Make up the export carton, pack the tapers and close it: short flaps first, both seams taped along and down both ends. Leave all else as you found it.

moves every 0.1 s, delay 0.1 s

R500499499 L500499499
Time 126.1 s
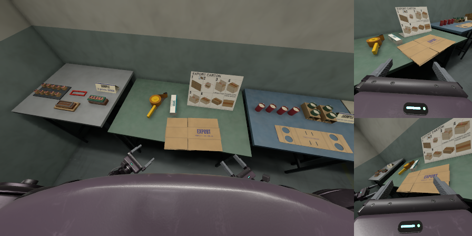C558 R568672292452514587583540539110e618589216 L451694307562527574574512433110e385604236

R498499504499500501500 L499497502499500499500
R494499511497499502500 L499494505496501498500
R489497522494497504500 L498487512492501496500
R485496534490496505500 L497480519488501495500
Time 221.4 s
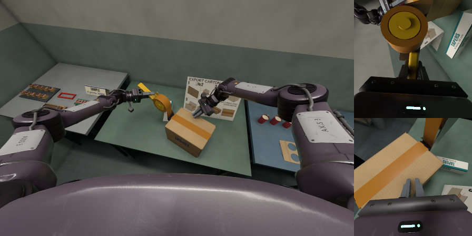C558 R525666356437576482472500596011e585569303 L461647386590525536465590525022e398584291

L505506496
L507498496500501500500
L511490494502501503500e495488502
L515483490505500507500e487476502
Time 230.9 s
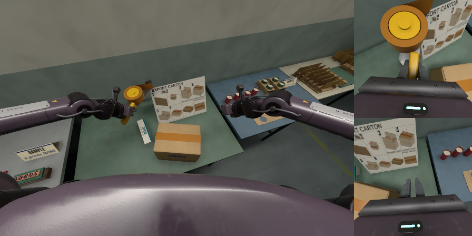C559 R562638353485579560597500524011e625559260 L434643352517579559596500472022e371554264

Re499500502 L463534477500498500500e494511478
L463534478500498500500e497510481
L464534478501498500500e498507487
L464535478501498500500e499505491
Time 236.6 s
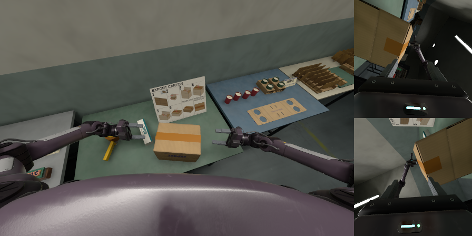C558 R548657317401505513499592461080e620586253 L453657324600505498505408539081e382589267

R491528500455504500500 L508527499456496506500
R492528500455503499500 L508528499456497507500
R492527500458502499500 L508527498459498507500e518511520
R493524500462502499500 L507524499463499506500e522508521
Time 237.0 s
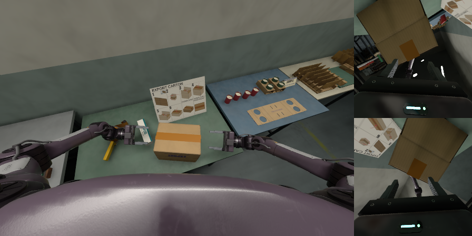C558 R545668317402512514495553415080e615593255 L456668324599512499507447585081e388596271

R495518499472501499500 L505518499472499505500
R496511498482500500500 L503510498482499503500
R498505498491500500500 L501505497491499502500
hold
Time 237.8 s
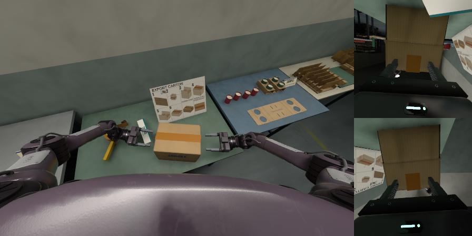C558 R542679317402519507493500400080e610598261 L459678323598519493507500600081e396599277

R489516499 L510516499
R488518500500501500500 L511517499
R487515500 L512516497
R488511499 L512511497
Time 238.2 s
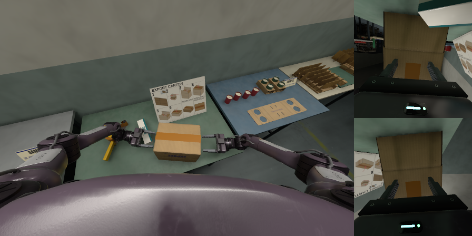C558 R537685317402519508492500400080e604602264 L463685323598519492508500600081e403603280

R490505499 L510505497
R492501499 L507501498
R494499499 L505499499
R494498499501500500500 L505498499501500500500
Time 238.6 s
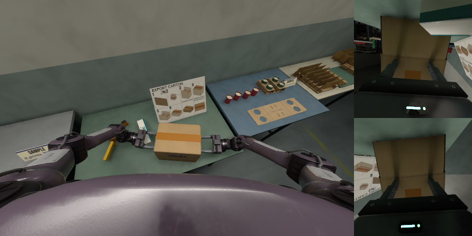C558 R534689318402519508492500400080e601605265 L467689323598519492508500600081e406605281

R494494499504500500500 L506494499505500499500
R494488499509500500500 L506488499509500498500
R493480498517499500500 L505480498516500498500
R493475498523499499500 L505475497523500497500
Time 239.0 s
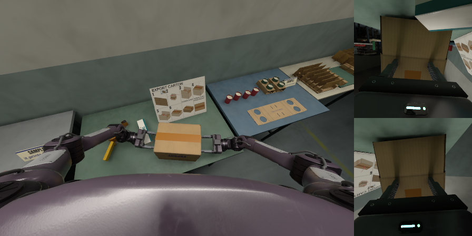C559 R534687318402519510492506401080e604604262 L467686323598519493508494599081e403604279

R494477498527499500500 L506477498527500496500
R494482498529499500500 L506482499528501495500
R494487499529498500500 L506486499529502495500
R494490500529497501500 L506490499529502495500
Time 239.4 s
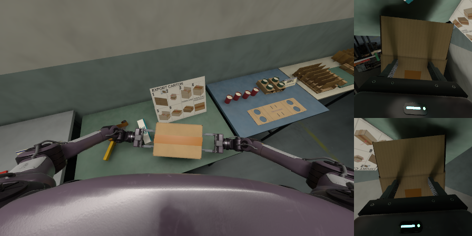C558 R534678318403516516493544410080e610600257 L467678323599516499508456590081e393601271

R494494499529497501500 L506494499528502494500
R494496498529496501500 L506496498528503494500
R494499498529496500500 L506499498528504495500
R494502498529495500500 L506501499528505495500
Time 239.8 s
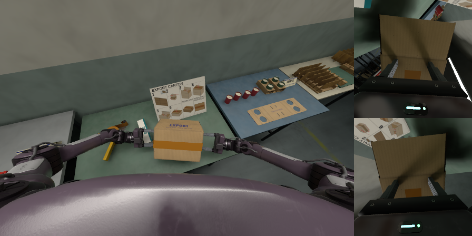C558 R533676318402508518495577437080e610600257 L467676323600508502505422563081e392601270

R494503498529494500500 L507503499528505495500
R494504499529494499500 L506503499528505496500
R494504499529495498500 L506502498529505496500
R494503498528495497500 L506502498529506497500
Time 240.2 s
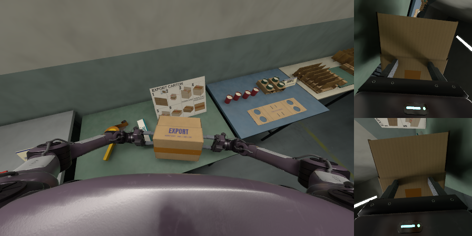C558 R533677318401501513497597476080e605603261 L467678323600502497503403525081e397603274

R494501498528494497500 L506500498528506498500
R495500499529494496500 L506499498528505498500
R495500500529495496500 L506499498528505498500
R495500499528495495500 L505498498529506499500
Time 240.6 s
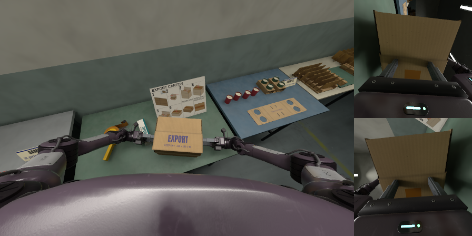C558 R533678318400500505501598519080e602604265 L467679323599501490499402481081e401603277

R495500499528495494500 L505498498529505500500
R495500499528496494500 L506498498529505500500
R495502499528496494500 L506501498528504500500
R495505499529497494500 L506503498528504500500
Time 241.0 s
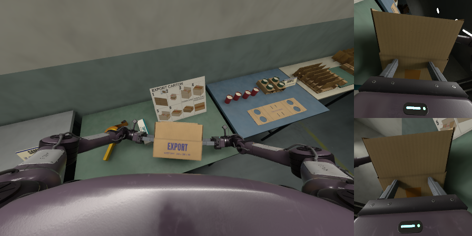C558 R533679317400506499504581558080e602601269 L467679323598507484496419442081e401601280

R495508500529498495500 L505508497529503500500
R495511500528499495500 L506511498529502500500
R495515500528500495500 L506514497529502500500
R495518500529500495500 L505516498529502499500
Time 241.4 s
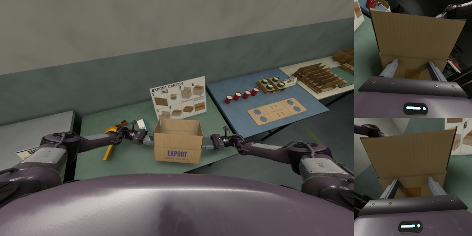C558 R533683317401513499506549587080e601600272 L467683323598514485494451413081e402601281

R495521499527500495500 L505520497527501499500
R495522499524501497500 L506522497524501499500
R495518500518501498500 L506518497518501499500
R495512500511501499500e481516496 L505512497511500499500
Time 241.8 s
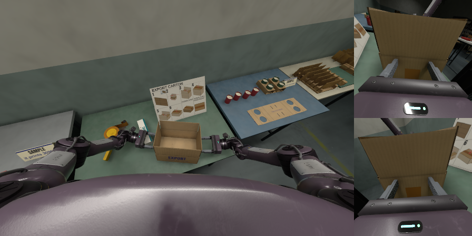C558 R533691317402518504507515599081e595606271 L467691323598519490493485401081e408608278

R500504500 L500505497505500499500
R505499499502501500500 L495499498
R510498499 L490497499
R511498498 L488497500501500500500
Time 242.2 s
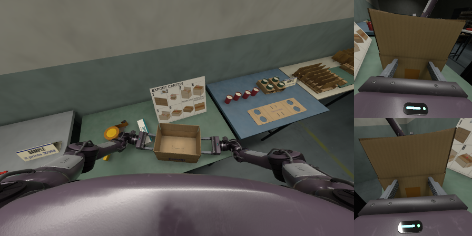C558 R534695318402519507508500600080e592610269 L466695323598519492492499400081e413612277

R507498498 L493497499
hold
hold
R500499499
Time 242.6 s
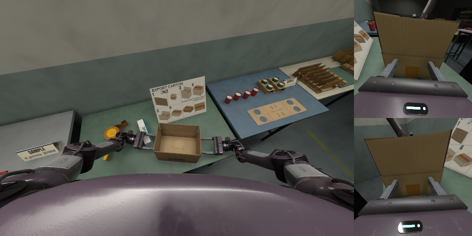C558 R537695317402519508508500600080e593610268 L463694323598519493492500400081e412612276

R500498500499501500500 L500498500499499500500
R501492503497504501500 L499493503497496499500
R502485506495508503500 L499486507495492498500
R503475511493514503500 L499475512492486499500
R503466516492518501500 L499466516491482501500
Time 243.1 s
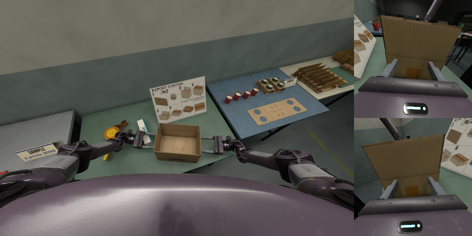C558 R538691319402517513514505599080e596607267 L462692325599517498499496400081e407609275

R503462516495516496500 L500462515496483505500
R501463513498513491500 L501462513500487509500
R501463514499513488500 L500462513501487512500
R503461515498514485500e529451486 L499461514501485515500e468448490
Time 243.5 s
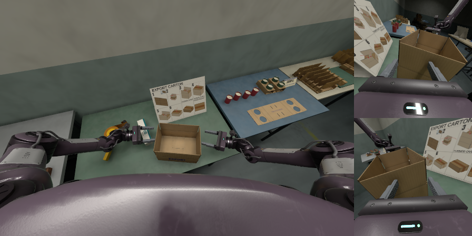C558 R539676326410525535538510592080e613588270 L462676332595525521524490403081e388589278

R508461516496516484500e526457476 L495461514498483516500e471455480
R514464518493518486500 L489464515494480515500
R519469520490521488500 L483469518491477513500
R522472523488522490500 L480473521490475511500
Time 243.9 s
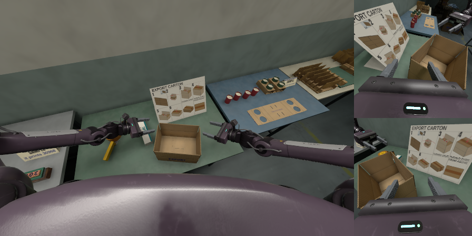C558 R543660335429546553562504579080e624568261 L459660340577546543551495414081e375568270

R524474524488523491500 L478474521489474510500
R525474523488524491500 L477474520488474511500
R524474521488523491500 L478474519489475511500
R523476518488521491500 L479476516490476510500
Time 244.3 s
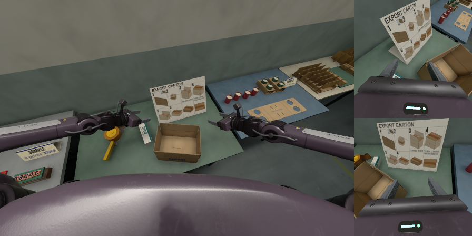C558 R554648345458566563586506551080e627561255 L450648349548566558581494441081e371560263

R519480514491517492500 L482479512492480509500
R514485511494513494500 L487485509494485506500
R508491506496508497500 L492491505496491504500
R503496501
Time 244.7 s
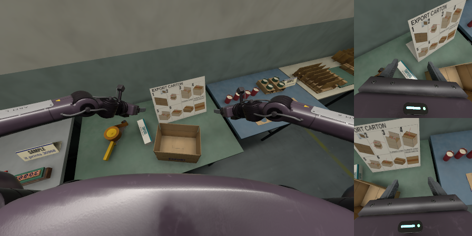C558 R562639352483577561597501526080e626557260 L442639355521577560595499469081e373557267

hold
R500499498500500500500 L500499498
hold
R499500499
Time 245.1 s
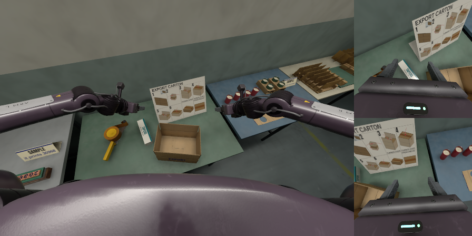C558 R563638352485578560597500523080e625557260 L441638355517579559596500471081e373556269

R499500499
hold
R500500499 L500501499
hold
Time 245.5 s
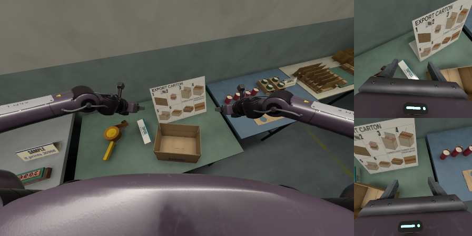C558 R563638352485579560597500523080e625557261 L441638356517579559596500471081e373556269

R499500498
hold
R500500499
hold
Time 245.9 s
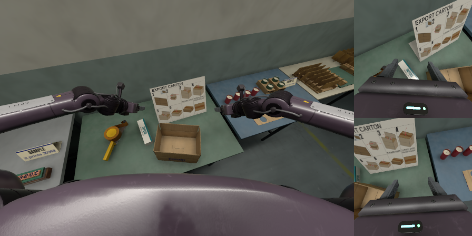C558 R563638352485579560597500523080e625557261 L441638356517579559596500471081e373556269

B500506506
B499517516
B498529528
B497540539
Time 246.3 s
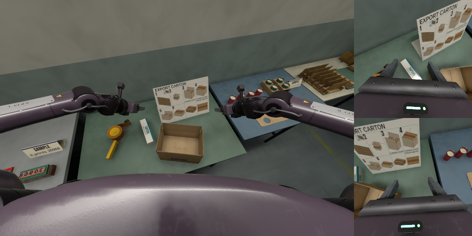C558 R562639352485578560597501523080e624557259 L440638356517579559596501471081e372556270

B496548547
B495553551
B494554552
B494552551
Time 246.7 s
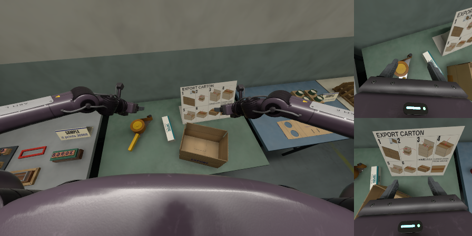C559 R562638352485579560597500523080e625557261 L440639355517579559596500472081e373556267

B495547547
R504500498500500500500 B497540540
B498530530
R503500500 B499518518
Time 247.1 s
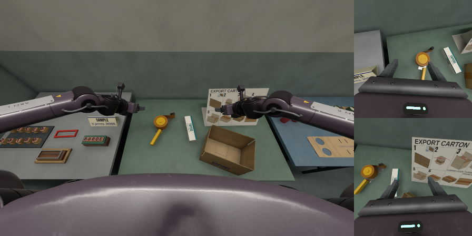C558 R564638352486579560597500523080e629557259 L442638356518579559596500471081e377556271

hold
hold
hold
hold
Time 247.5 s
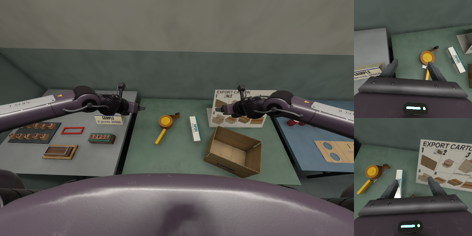C558 R564639352486579560597500523080e625557260 L442638356517579559596500471081e374556269

hold
hold
hold
hold
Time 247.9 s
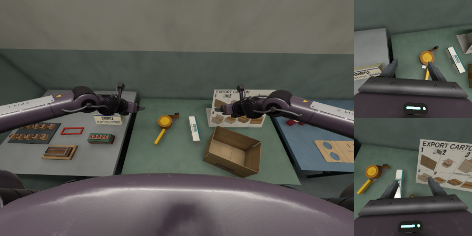C558 R563638352486579560597500523080e625557261 L441638356517579559596500471081e373556269

hold
R501501499500500500504
R496506500499500500500
R489513501498501500509
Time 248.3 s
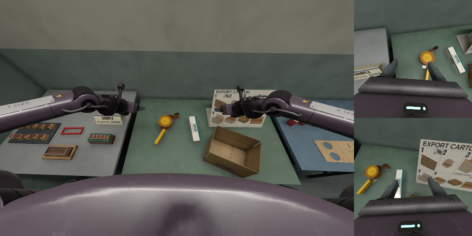C558 R562639353486579560597500523080e625557261 L441638356517579559596500471081e373556269

R481523503496502499500
R474532504494503499513
R470538505494503499500
R469542505493503498500
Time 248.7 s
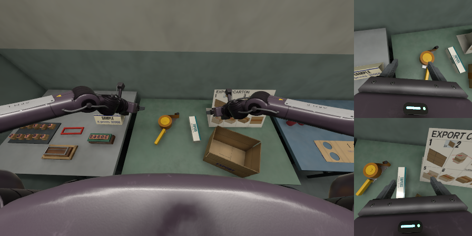C558 R553651355488583554598501520093e619560273 L441638356517579559596500471081e373556269

R470545504493503499500
R472546503493504499500e461522535
R476547501493504499500
R479547500494503499500
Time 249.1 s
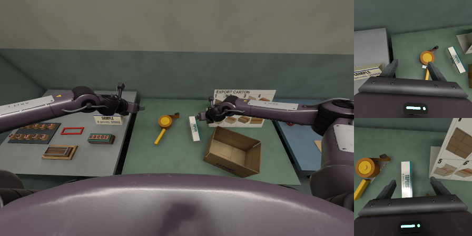C559 R540672357493589545599501515093e604570289 L441638355517579559596500471081e373556269

R483547497495502499500
R486542495496502499500
R491531495497502499500
R495519497498501500500
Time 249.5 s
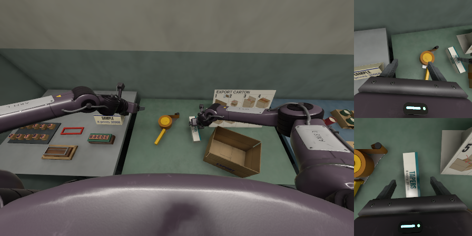C559 R533692356496592538599500511093e590581296 L441638355517579559596500471081e374556268

R498509498
hold
hold
hold
hold
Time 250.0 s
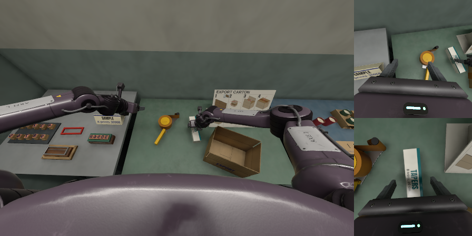C558 R532695356496593537599500510093e586585296 L441638355517579559596500471081e373556269

hold
R502498499
hold
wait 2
R502504500
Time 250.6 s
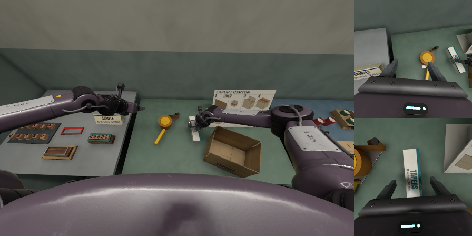C558 R532695356496593537599500510093e587584296 L441638355517579559596500471081e374556269

R502509501
R501517502500501500500
R501522503500501500497
R502524503
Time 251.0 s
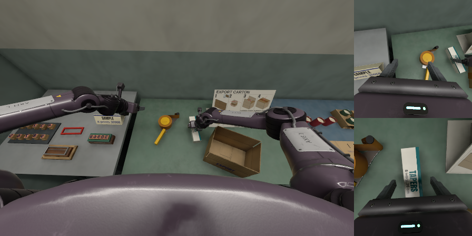C558 R533701357497593537600500509093e584587296 L441638355517579559596500471081e373556269

R502524503501501500496
R501520502
R501514501500500500496
R501509500500500500496
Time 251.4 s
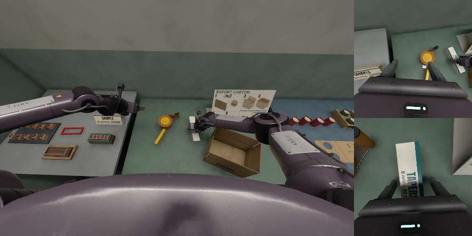C559 R533710358497593537600500508089e577593295 L441638355518579559596500471081e374556268

R501505499501500500496
R501502499500500500496
hold
hold
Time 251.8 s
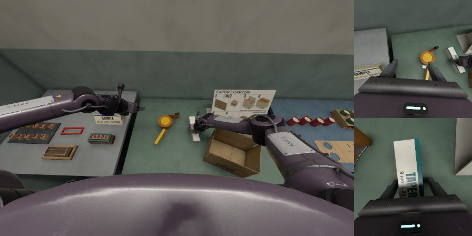C558 R533713359497593537600500509081e575595295 L441638355518579559596500471081e374556269

R500499499501500500496
hold
R501499499500500500496
hold
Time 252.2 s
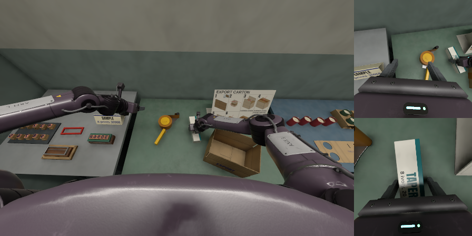C558 R533713358497593538600500509073e575595295 L441638355518579559596500471081e374556269

R501499499500500501496
hold
R501499499500500500496
hold
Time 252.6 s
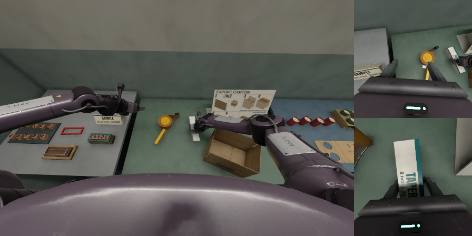C558 R533713359497593537600500509065e575595295 L441638355518579559596500471081e374556269

R500499499500500500496
hold
R501499499500500500496
hold
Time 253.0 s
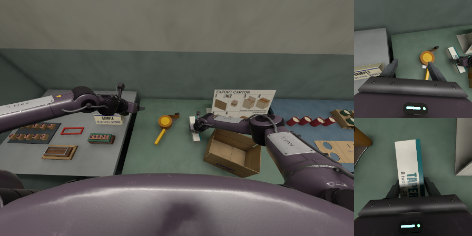C558 R533713359497593537600500509057e575595295 L441638355518579559596500471081e374556269

R502499499500500500496
hold
R501499499501500500496
R501499499
